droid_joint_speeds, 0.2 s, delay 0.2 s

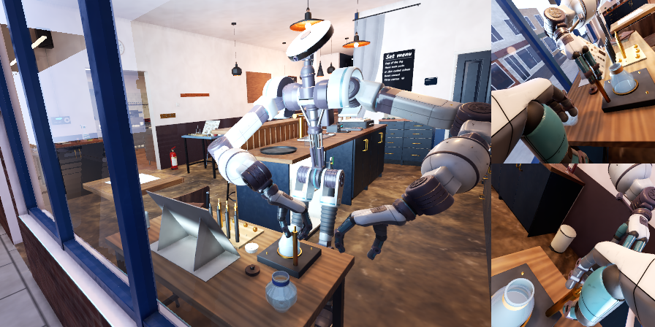R joints 68 12 -77 80 91 -65 -59, 568 215 880, -1 4 -100, -43 90 4, 22, tips 21 37 154, 34 79 155, 9 79 155. L joints 31 74 -43 94 128 -44 -78, 569 431 892, 13 -23 -96, -47 84 -26, 68, tips 21 -14 153, 34 -102 155, 9 -102 154. Torso joints 554. Base. Camera 1310 658 1338, -73 -65 -22, -65 76 -6

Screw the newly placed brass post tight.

[0.27, -0.66, -0.31, -0.99, 0.21, -1.23, -1.97, 0.81, 0.000, 0.000, 0.000, 0.000, 0.000, 0.000, 0.000, 0.000, 0.000, -0.01, -0.01, -0.01, -0.01, 0.00, 0.00, 0.00, 0.43, 0.000, 0.000, 0.000, 0.000, 0.000, 0.000, 0.000, 0.000, 0.000, 0.003, 0.000, 0.000, 0.00]
